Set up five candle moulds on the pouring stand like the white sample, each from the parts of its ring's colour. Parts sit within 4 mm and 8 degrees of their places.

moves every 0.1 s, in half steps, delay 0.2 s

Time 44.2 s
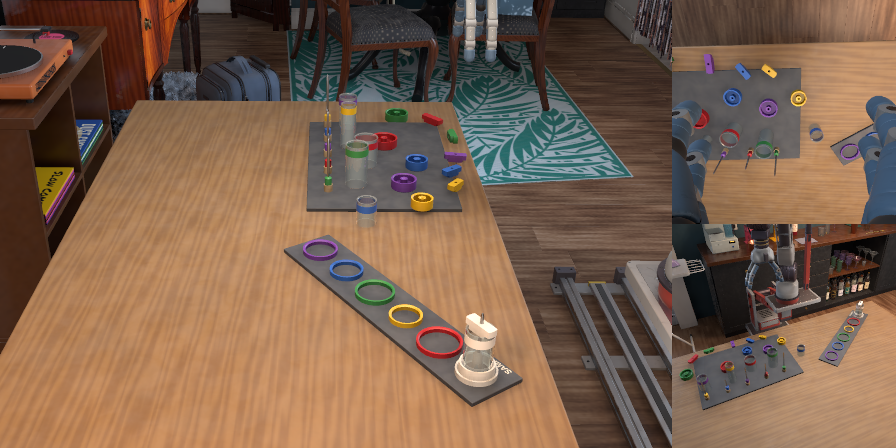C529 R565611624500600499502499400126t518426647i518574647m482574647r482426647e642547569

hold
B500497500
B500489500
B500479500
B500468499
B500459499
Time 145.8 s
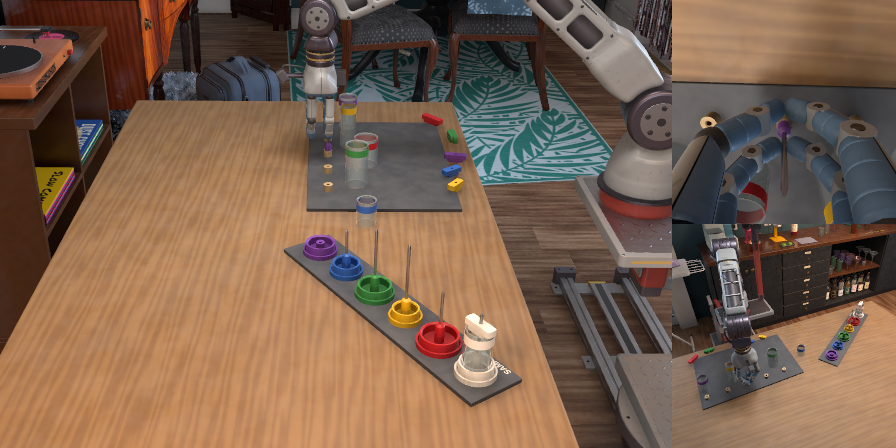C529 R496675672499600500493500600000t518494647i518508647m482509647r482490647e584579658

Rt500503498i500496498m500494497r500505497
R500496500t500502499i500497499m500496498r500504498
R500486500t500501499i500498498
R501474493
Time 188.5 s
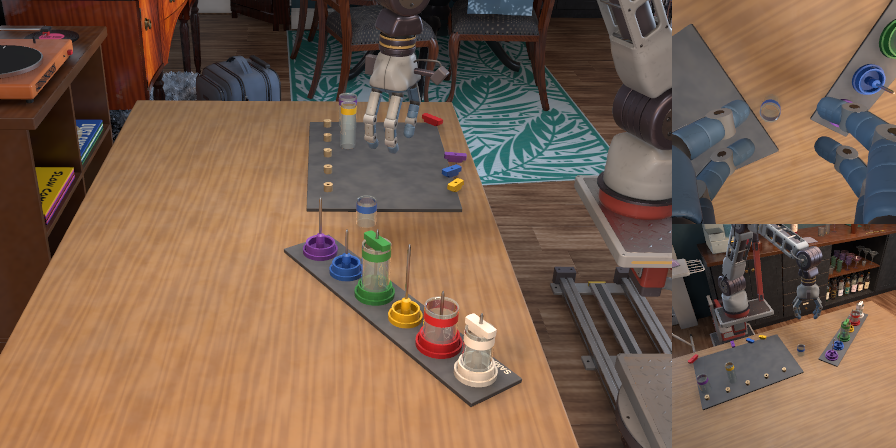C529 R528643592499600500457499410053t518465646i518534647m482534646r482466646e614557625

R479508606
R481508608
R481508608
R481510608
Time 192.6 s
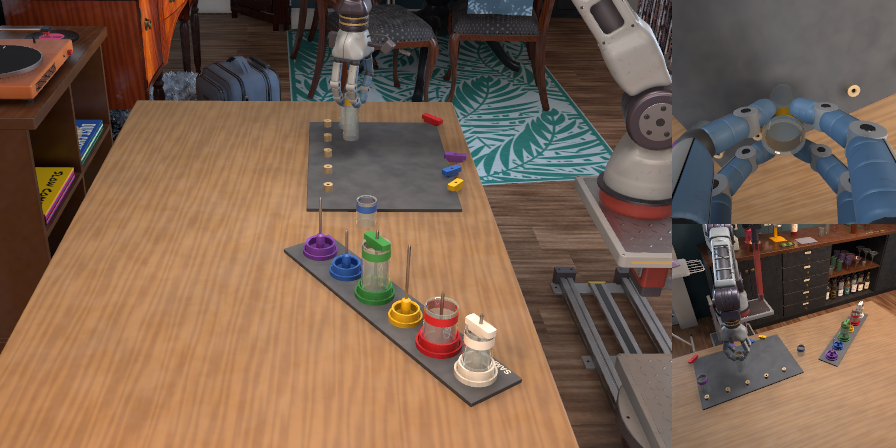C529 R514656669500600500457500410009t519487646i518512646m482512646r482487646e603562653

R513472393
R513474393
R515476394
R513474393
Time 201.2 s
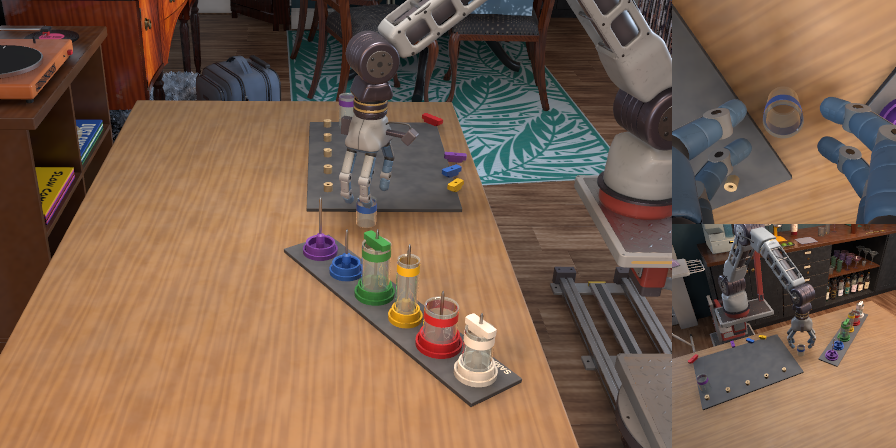C529 R519676601500600500457500410058t518463646i518537646m482537646r482463646e599566625

R500522500
R500518500
hold
hold
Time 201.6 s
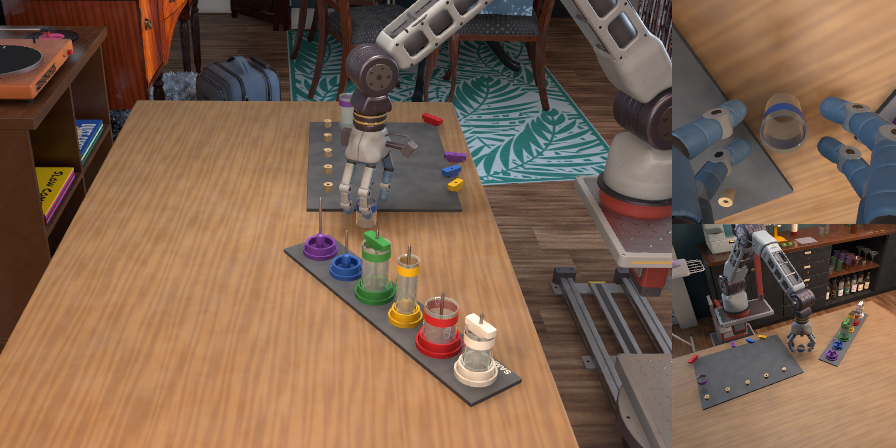C529 R519681601500600500457500410058t518463646i518537646m482537646r482463646e597568625

hold
Rt500503500i500497500m500497500r500503500
Rt500507500i500493500m500493500r500507500
Rt500510500i500490500m500490500r500510500
Rt500511500i500488500m500489500r500511500
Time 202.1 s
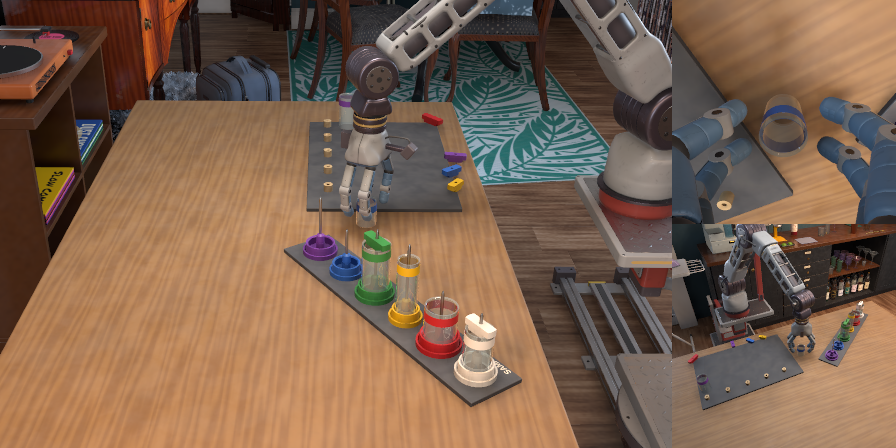C529 R519681601500600500457500410055t518464646i518536647m482536646r482464646e597568625

Rt500511500i500488500m500488500r500512500
Rt500511500i500489500m500488500r500512500
Rt500503499i500495499m500496499r500505499
Rt500500501i500499500m500500501r500501500
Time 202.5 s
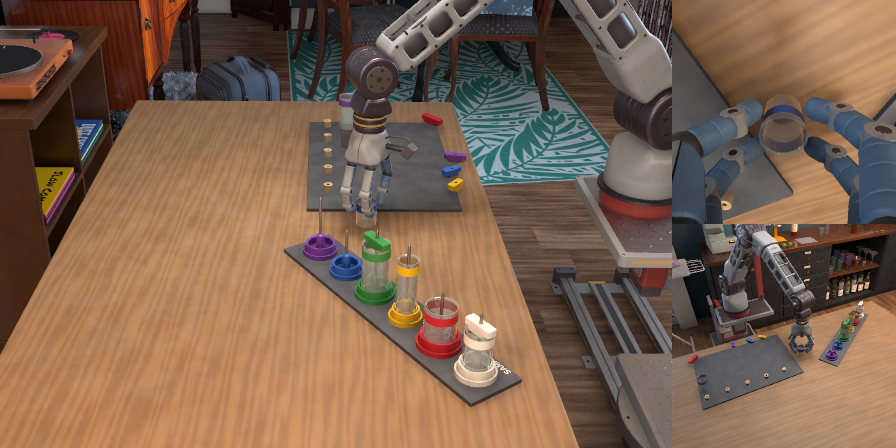C529 R519681601500600500457500410028t518478646i518522647m482523646r482477646e597568625

Rt500502500i500498500m500499500r500501500
Rt500501500i500497500m500498500r500502500
Rt500506498i500491498m500491498r500509498
Rt500507497i500488496m500488496r500512496
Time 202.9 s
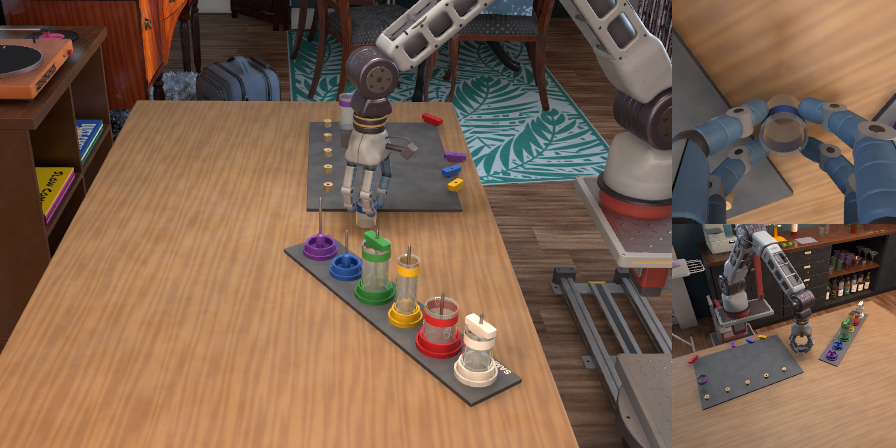C529 R519681601500600500457500410021t518482647i518518647m482519647r482481646e597568625

Rt500505498i500491497m500492497r500509497
hold
Rt500504499r500509497
Ri500492497
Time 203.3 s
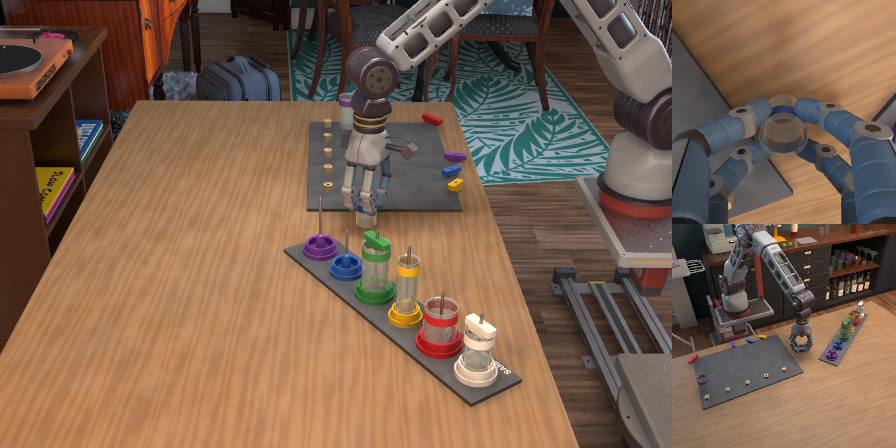C529 R519681601500600500457500410017t519483646i518516646m482516646r482483646e597568625

Rm500493498
Rt500505498i500491497
Rr500510497
Rm500492497
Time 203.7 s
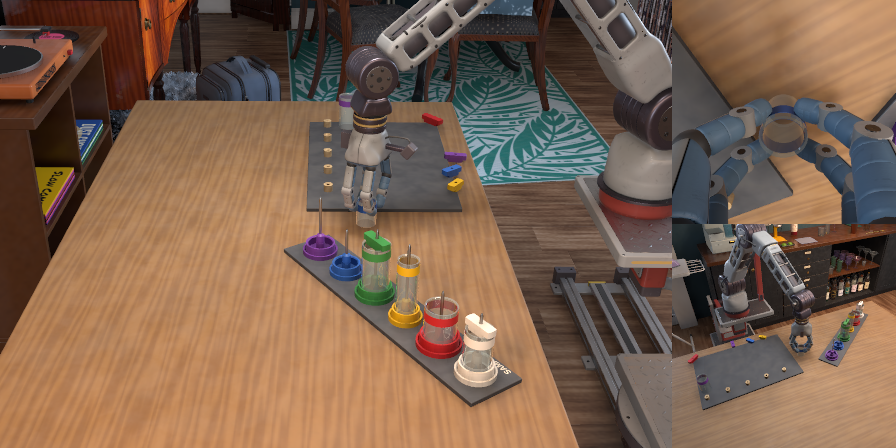C529 R519681601500600500457500410016t519483646i518516646m482516646r482483646e597568625

Ri500491496r500510496
Ri500490496
Rt499505498r500511496
R500492500t499506498m500491497
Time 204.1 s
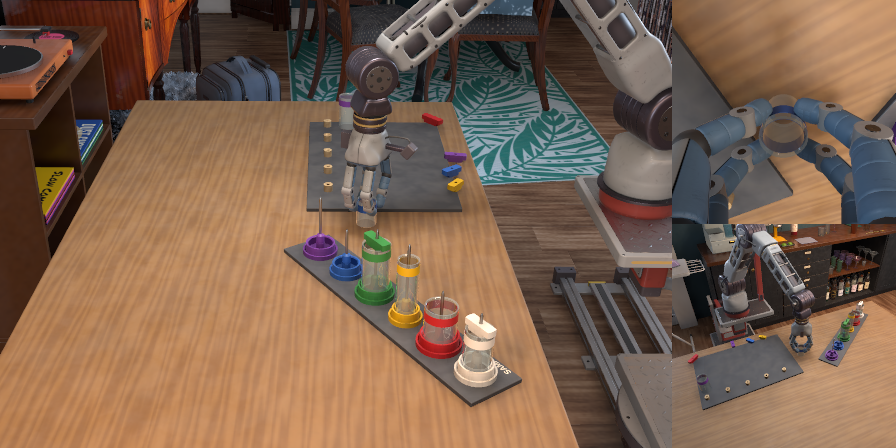C529 R519681601500600500457500410016t519484646i518516646m482516646r482483646e597568625

R501478498i500490496
R496462482t500506498
R490450451i500489496r500512496
R486446428
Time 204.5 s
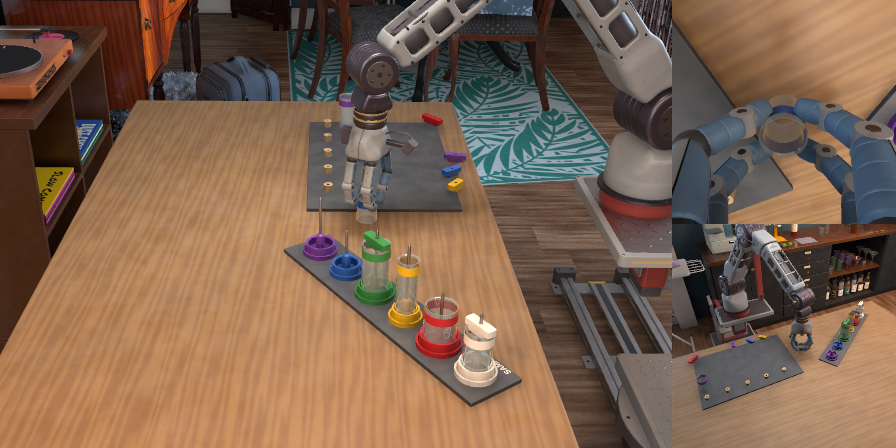C529 R519678600500600500456500410016t518484646i518516646m482516646r482483646e598568625

R483444418
R482446414
R483448412
R482452409
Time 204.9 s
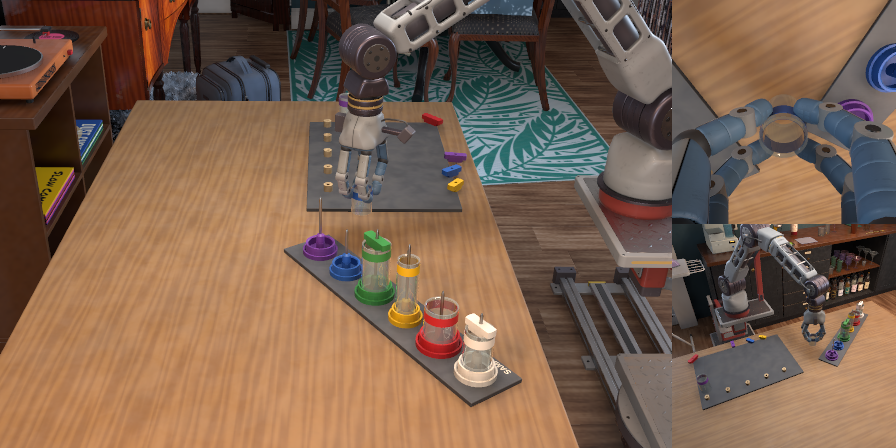C529 R516665582500600500457500410016t519484646i518516646m482516646r482483646e598570617

R481456408
R481468411
R483482418
R489512437
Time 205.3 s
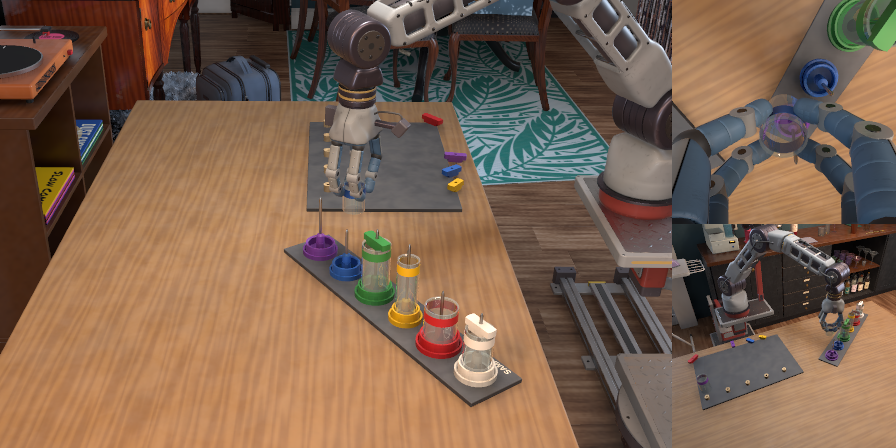C529 R512656565500600500457500410016t519484646i518516646m482516646r482484646e595575610

R493550464
R497570488
R500570497
R500556500
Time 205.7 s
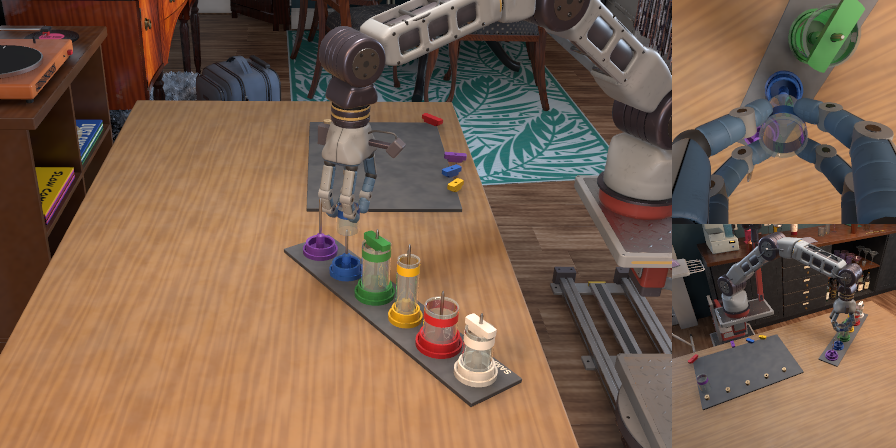C529 R510662554500600500457500410016t519484646i518516646m482516646r482484646e590583602

R499538502
R499520502
R500508500
hold
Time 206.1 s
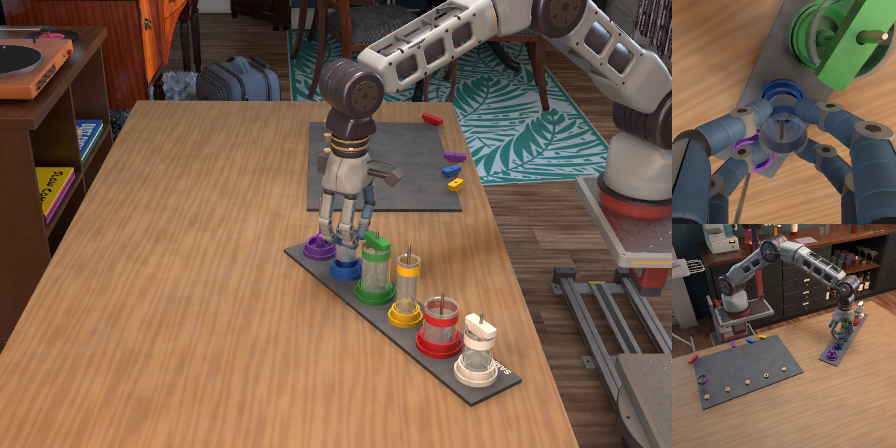C529 R510672554500600500457500410016t519484646i518516646m482516646r482484646e589586601

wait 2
R500502500
R499506502500500503500
R500510503
R502510501
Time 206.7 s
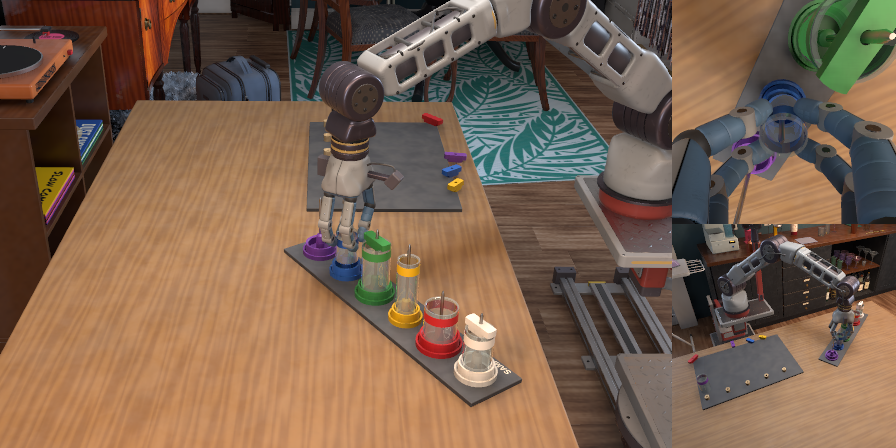C529 R510673554500600500457500410016t519484646i518516646m482516646r482484646e589586601

R500510500
R500510500
R500510500
R500510500
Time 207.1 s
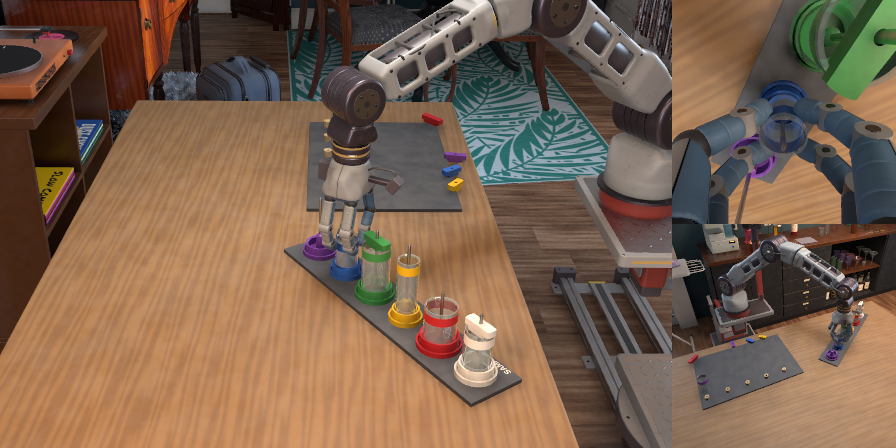C529 R510675554499600500457499410016t519484646i518516646m482516646r482484646e589586601

R500512500
R499512502
R499508502
hold
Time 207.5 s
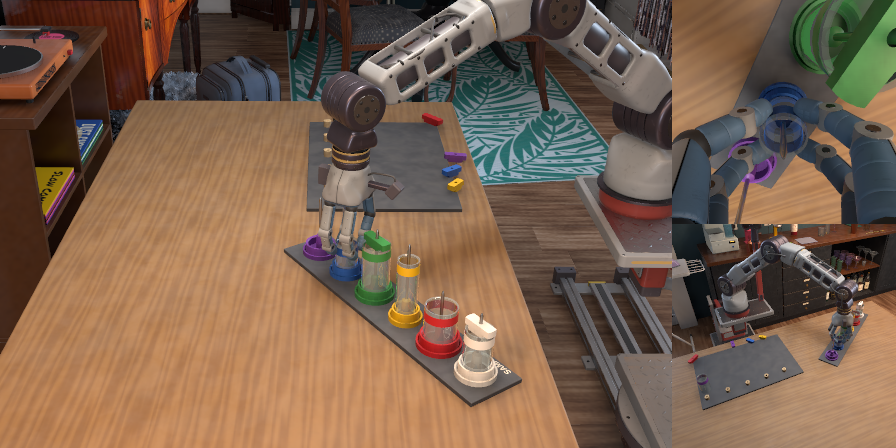C529 R510678554499600500457499410016t519484646i518516646m482516646r482484646e588587601

hold
Rt500503499i500495498m500495498r500506498
R500500500t500499500i500499500m500499500r500501500
R500498500i500501500m500501500r500499500
Rt500499500
R501498498t500499500i500501500m500501500r500499500
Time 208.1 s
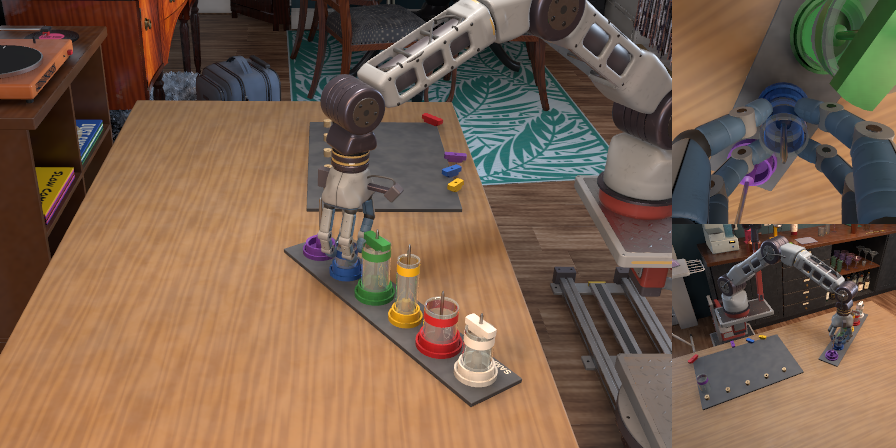C529 R510678554499600500457499410018t519483646i518517646m482517646r482482646e588587601

R501494498t500499500m500501500
R500480500t500495500i500505500m500506500r500495500
R500464503t500489500i500511500m500511500r500490500
R500438513t500488500i500514500m500514500r500487500
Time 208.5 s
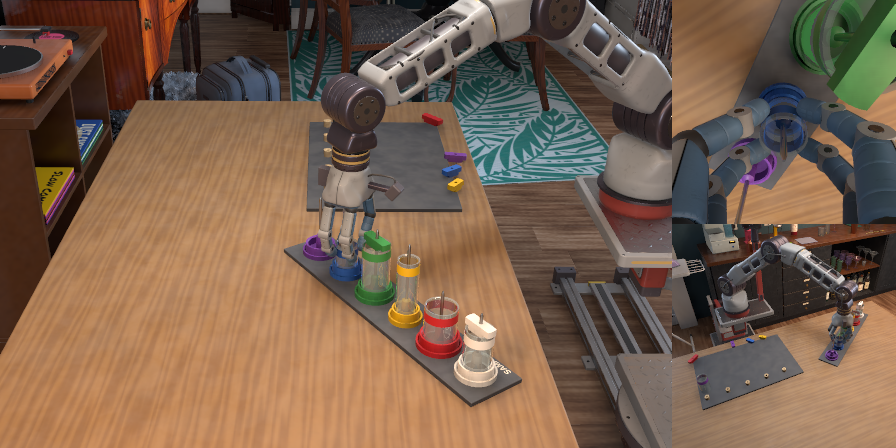C529 R510677554499600500457499410021t519481646i518518646m482518646r482481646e588587601

R500418528t500488500i500513500m500513500r500488500
R501420557t500489500i500512500m500512500r500489500
R501440582t500491500i500509500m500509500r500491500
R500458597
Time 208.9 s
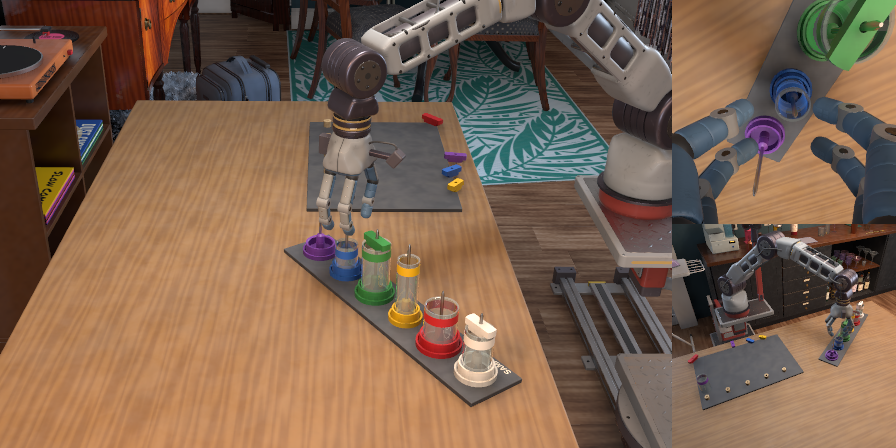C529 R510663558498600500457499410049t519467646i518533646m482532646r482468646e591582604

R500470602
R501478605501500498500
R502482607
R499488607
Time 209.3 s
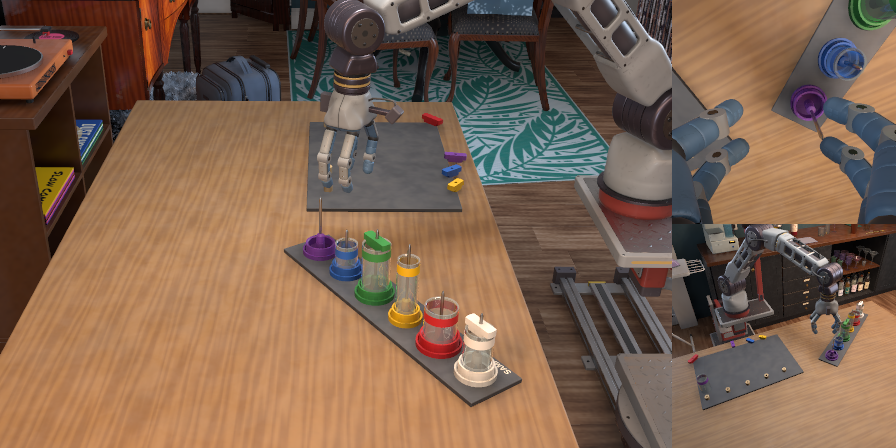C529 R510654579499600500457499410063t519460646i518539646m482539646r482461646e596572615

R501492608
R501496608
R501496608
R499498607
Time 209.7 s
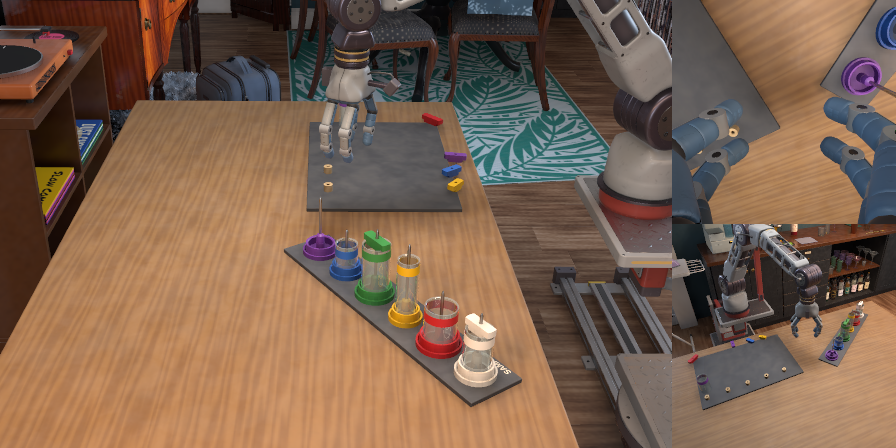C529 R510652603499600500457499410063t519460646i518540646m482540646r482460646e599566626

R499498607
R501500608
R501502608
R501504608
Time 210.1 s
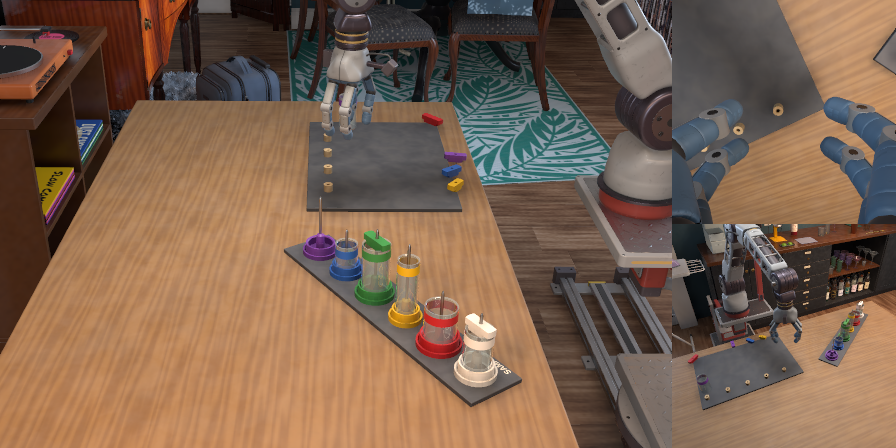C529 R510651626499600499457499410063t519460646i518540646m482540646r482460646e602563636

R501506608
R499506607501500498500
R499506607
R501508608
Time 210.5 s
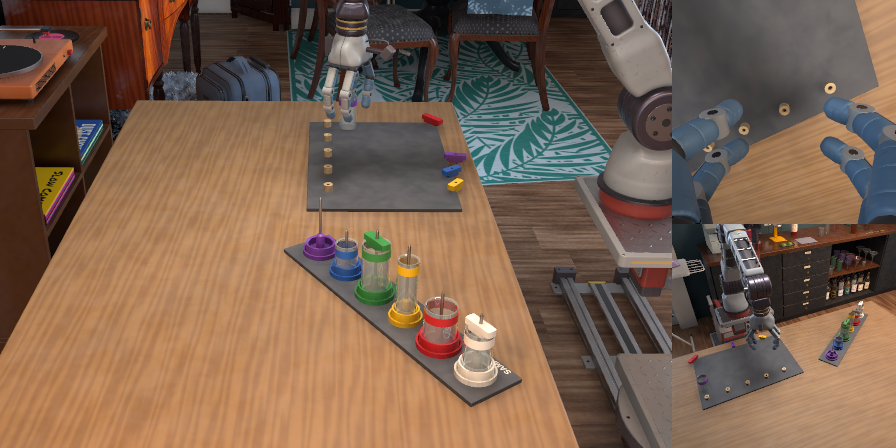C529 R511652653499600499457499410063t519460646i518540646m482540646r482460646e602562648

R501508608
R499512607
R499512607
R502514607
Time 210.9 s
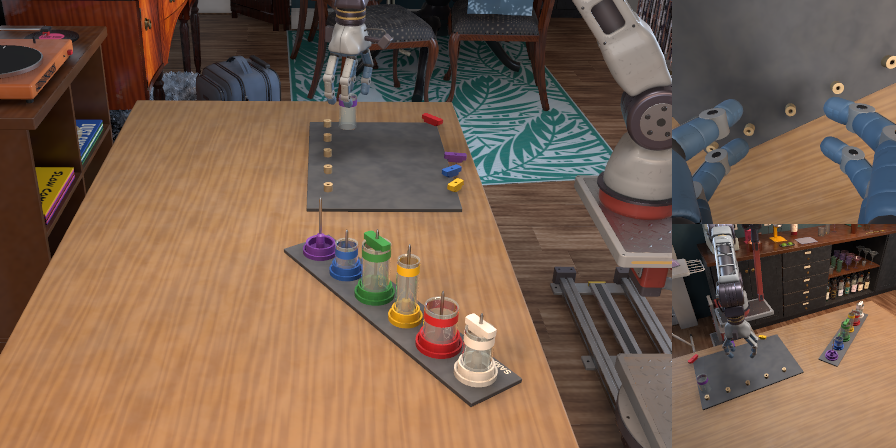C529 R511654674500600499457499410063t519460646i518540646m482540646r482460646e601564655

R501516605503500500500
R501518605
R500522600
R500526584
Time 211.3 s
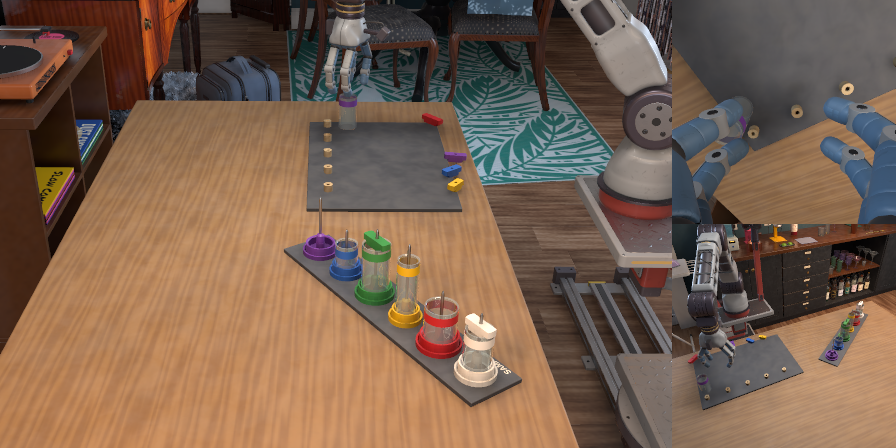C529 R511658700500600500457500410063t519460646i518540646m482540646r482460646e597569668

R499530563
R501530534
R501524511
hold
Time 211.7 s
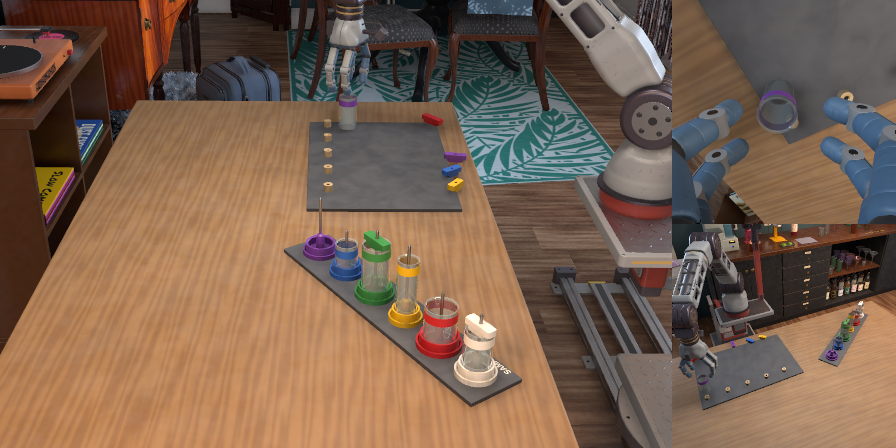C529 R511664714500600500457500410063t519460646i518540646m482540646r482460646e594574676

R500504500
hold
hold
R500516500t500502500i500498500m500498500r500502500
R500534500t500505500i500495500m500495500r500505500
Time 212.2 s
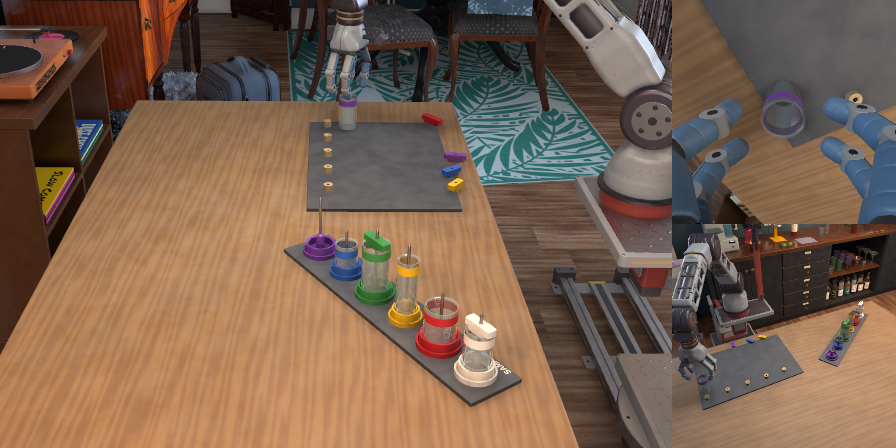C529 R511666714500600500457500410063t519460646i518540646m482540646r482460646e594575676

R499538502t500508500i500491500m500492500r500509500
R500528500t500510500i500489500m500489500r500511500
R500516500t500511500i500489500m500488500r500512500
Rt500511500i500488500m500489500r500512500
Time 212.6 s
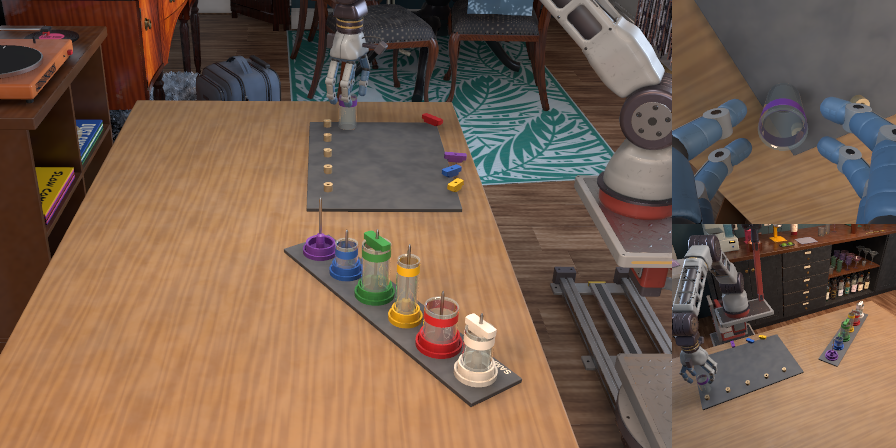C529 R511671714500600500457500410055t519465646i518535646m482536646r482465646e593576676

Rt500504500i500496500m500496500r500503500
Rt500503500i500494499m500494499r500506499
Rt500500501i500499500m500500501r500501500
Rt500504500i500496500m500497500r500504500
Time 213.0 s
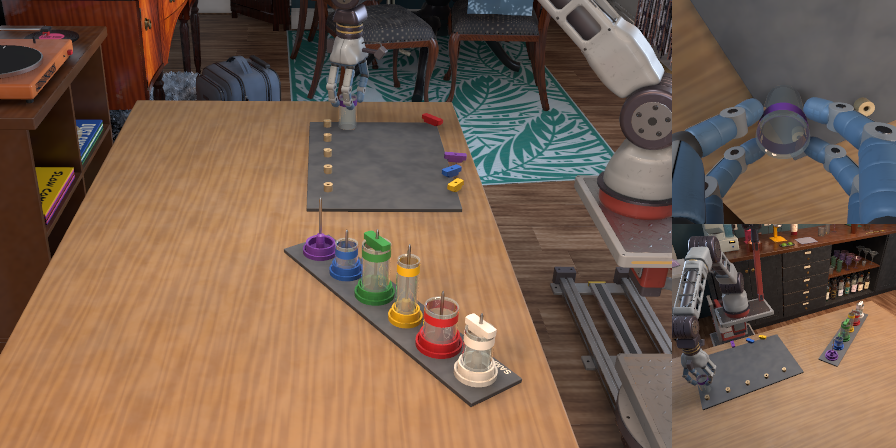C529 R511673714500600500457500410030t519477646i518523646m482523646r482477647e592577677

Rt499500500i500500501m500501500r500500501
Rt500504499i500494499m500494499r500506499
Rt500506498i500491497m500491497r500510497
Rt500504499i500493498m500493499r500507498
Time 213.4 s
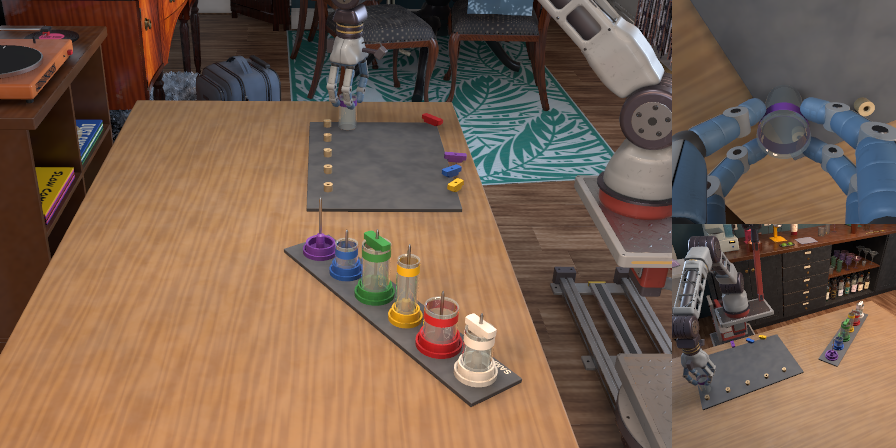C529 R511673714500600500457500410026t519479646i518521646m482522646r482479647e592576677

Rt500504499i500493498m500493498r500507497
Rt500504499i500493498r500508497
Ri500492497
Rt500505498m500492497
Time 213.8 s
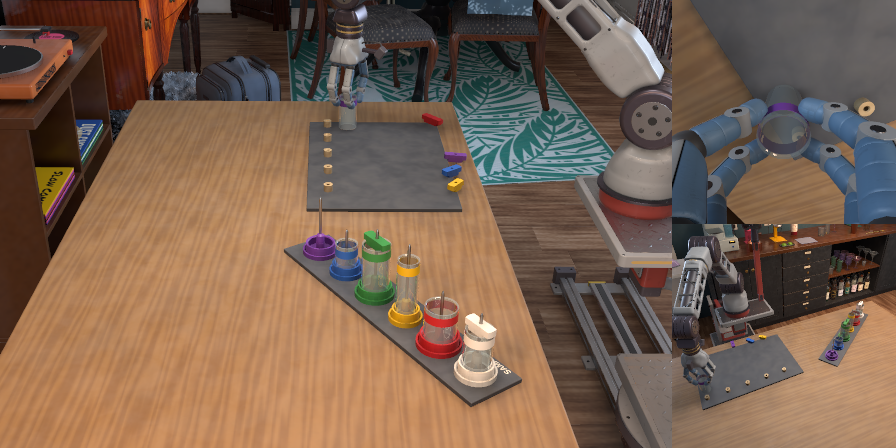C529 R511673714500600500457500410023t519480646i518519646m482519646r482481646e592577677

hold
R500496500r500509497
R500484500i500492497
R499468492
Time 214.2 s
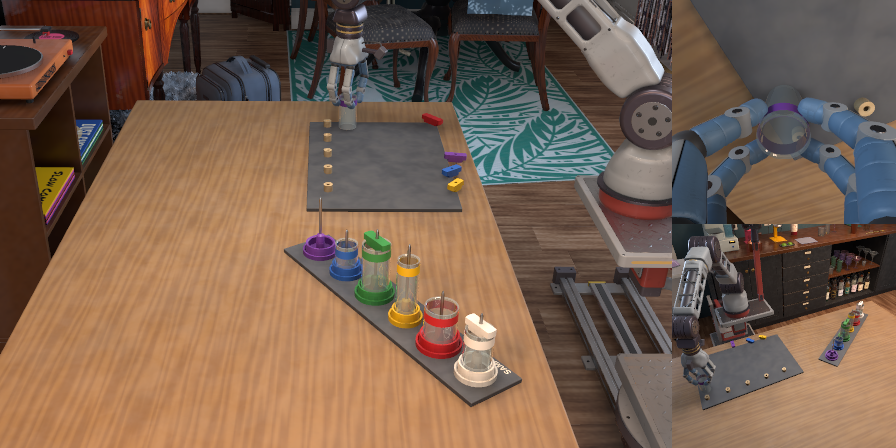C529 R511673714500600500457500410023t519480646i518519646m482519646r482481646e592577677

R497460462t500506498i500491497m500492497r500510497
R493456428
R492460407m500491497
R491466399
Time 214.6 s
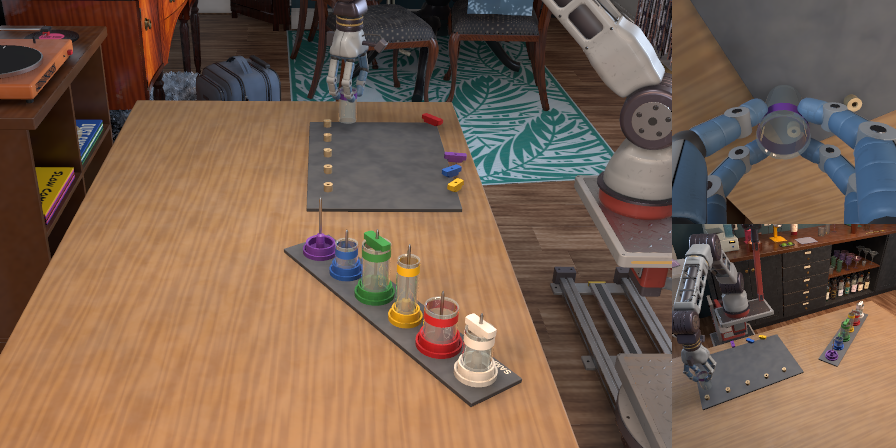C529 R511666708500600500457500410022t519480646i518519646m482519645r482481646e595573672

R491470396i500490497r500511496
R491472396
R491474396t499507498m500490497
R491476396
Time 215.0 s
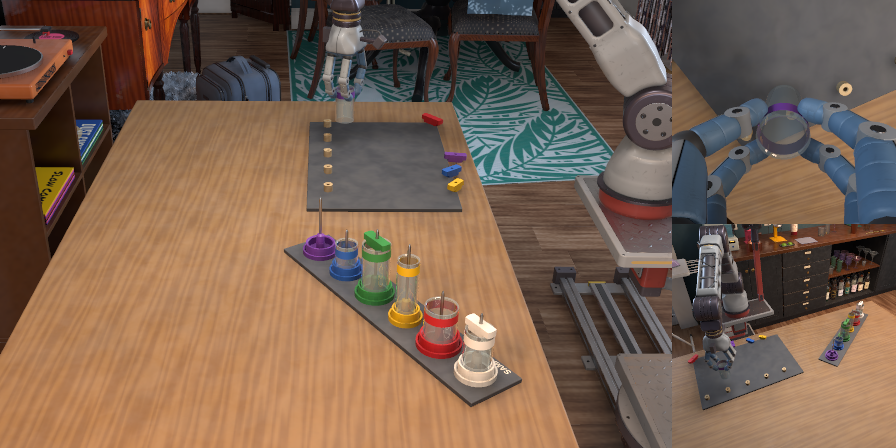C529 R509660689500600501457501410022t519480646i518519646m482519645r482481646e596568664

R491478396
R492476394
R491476393
R489478394497500500500
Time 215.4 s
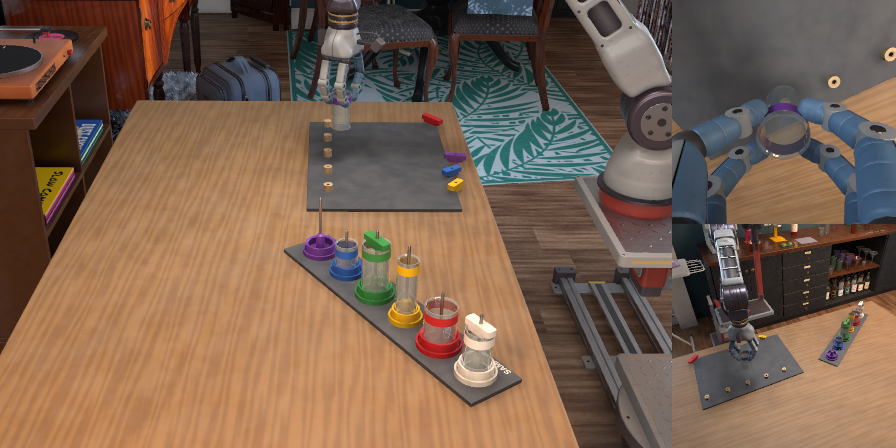C529 R507654663500600501457501410022t518480646i518519646m482519645r482481646e598565651

R491480396
R492480394
R491480393
R489480394
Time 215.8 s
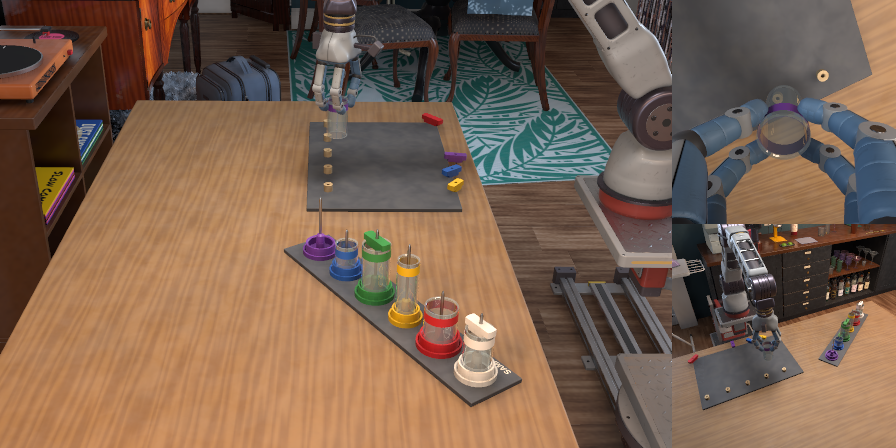C529 R505649643500600500457500410022t518480646i518519646m482519645r482481646e598565644

R489482394
R491484393
R491484393
R489484394
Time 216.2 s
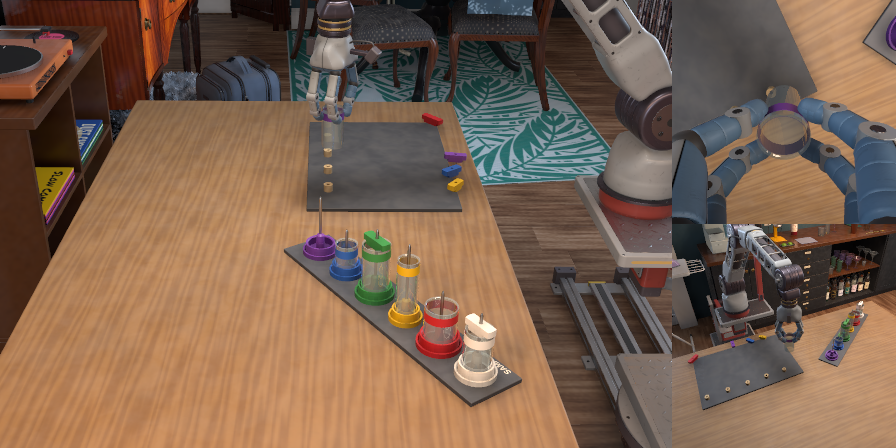C529 R503645617500600500457500410022t518480646i518519646m482519645r482481646e595568632

R491488393
R491490393
R491494393
R491500396
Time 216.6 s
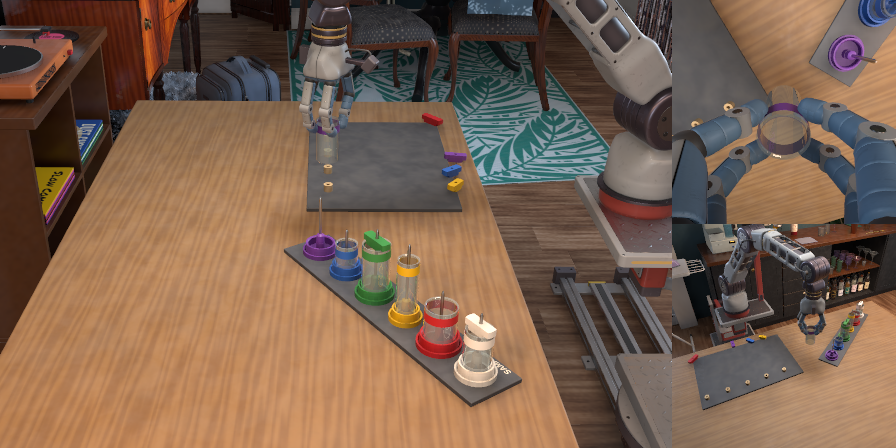C529 R501642594500600500457500410022t518480646i518519646m482519645r482481646e590575621

R492514410
R492532433
R496562463
R499586489
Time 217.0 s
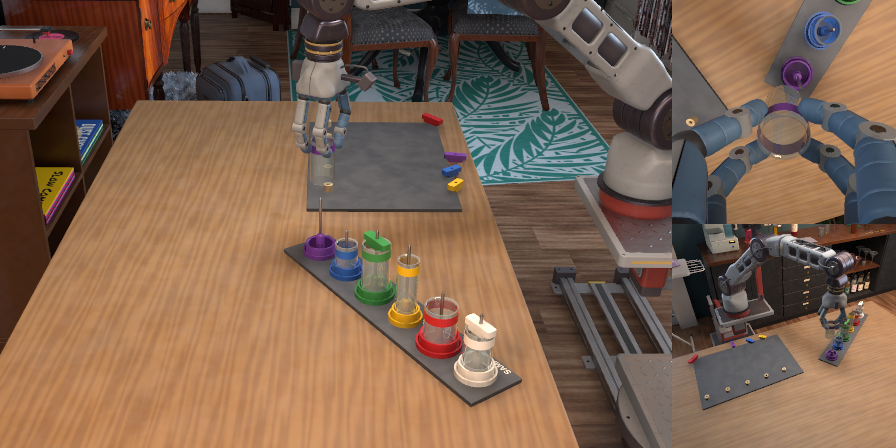C529 R499642575500600500457500410022t518480646i518519646m482519645r482481646e586583612

R500586500
R499574502
R500552500
R500532500
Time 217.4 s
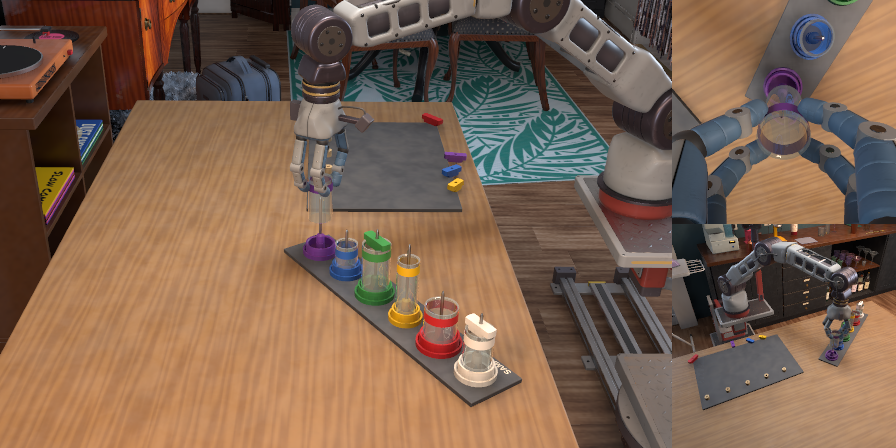C529 R498658570500600500457500410022t518480646i518519646m482519645r482481646e584586609

R500512500
hold
hold
hold
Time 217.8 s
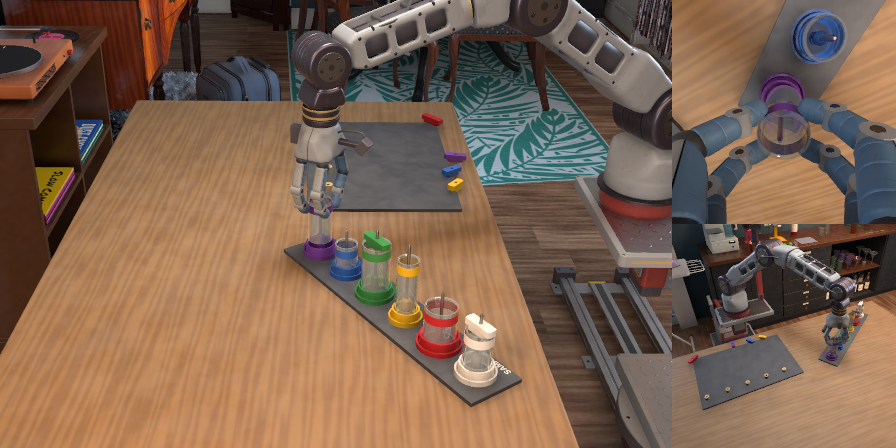C529 R498666570500600500457500410022t518480646i518519646m482519645r482481646e583587609

R500500500
R500504503
R502508504
R500510503
R502510501
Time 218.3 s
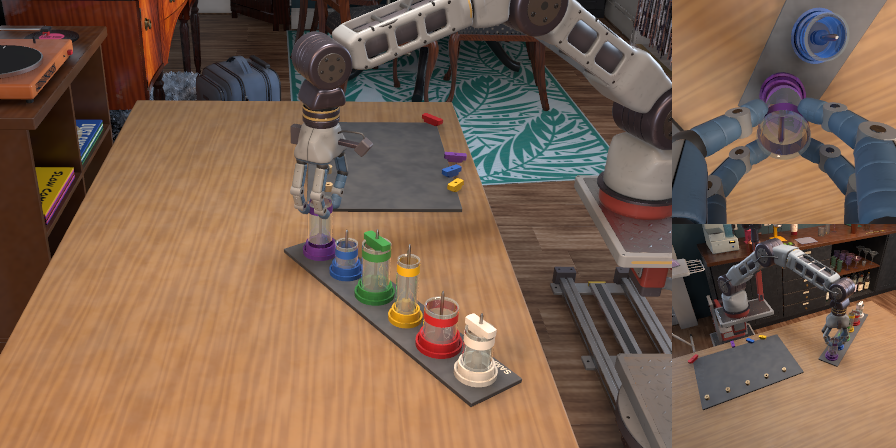C529 R498667570500600500457500410022t518480646i518519646m482519645r482481646e583587609

R502512501
R500510500
R500512500
R500512500
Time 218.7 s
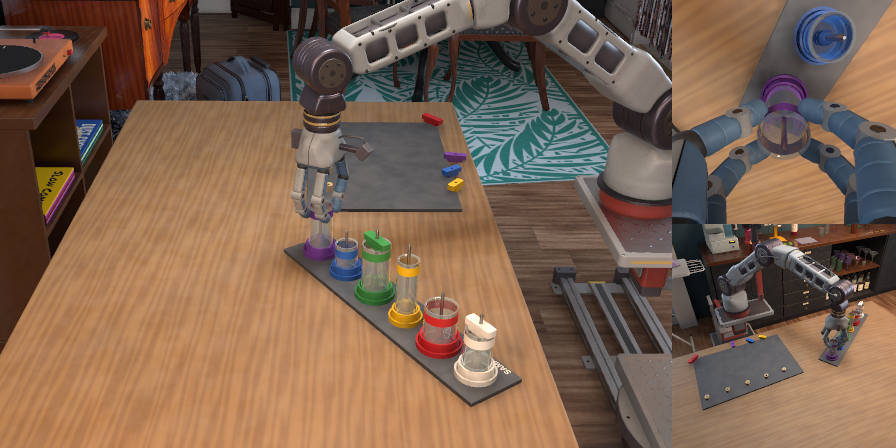C529 R499669571500600500457500410022t518480646i518519646m482519645r482481646e583587609

R500510500
R500510500
R500506500
hold
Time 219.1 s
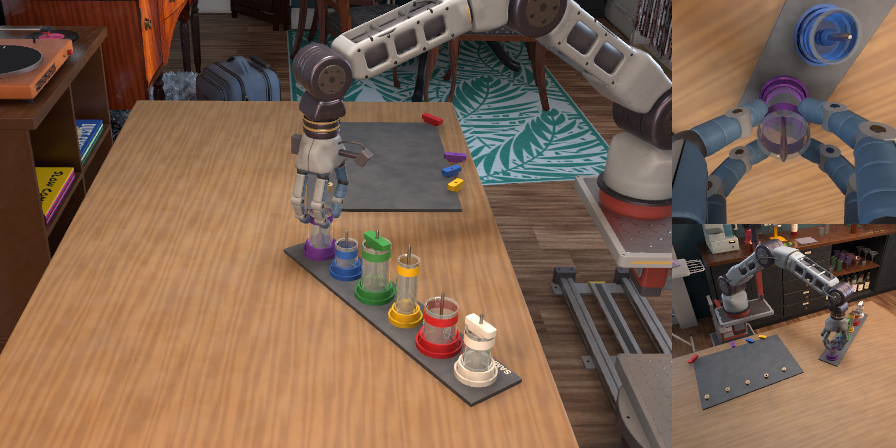C529 R499672571500600500457500410022t518480646i518519646m482519645r482481646e583588609

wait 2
Rt500504498i500494498m500494498r500506498
R500500500t500501500i500499500m500499500r500501500
R500498500t500499500i500501500m500501500r500499500
hold
R500498500t500499500i500501500m500501500r500499500
R500494500t500499500m500501500
R500480500t500495500i500504500m500505500r500496500
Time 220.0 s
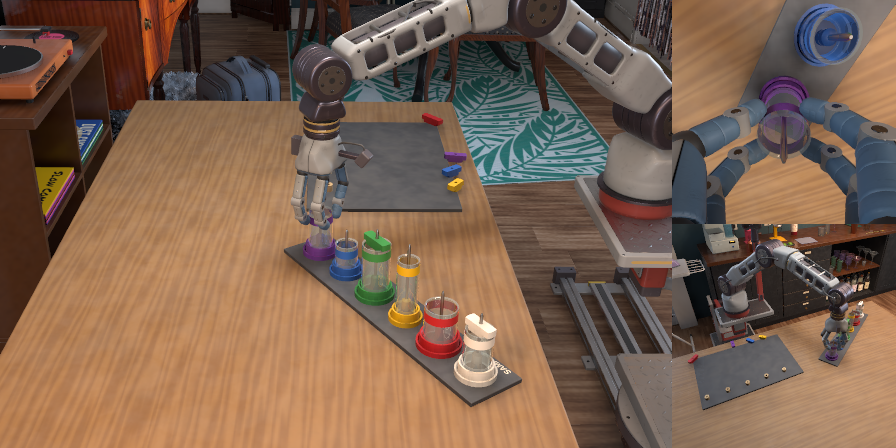C529 R499672571500600500457500410025t518479646i518521646m482521646r482480646e583588609

R500462503t500492500i500509500m500508500r500491500
R504436514499502502500t500494500
R512420530i500505500r500495500
R526428557500504500500t500499501m500502501
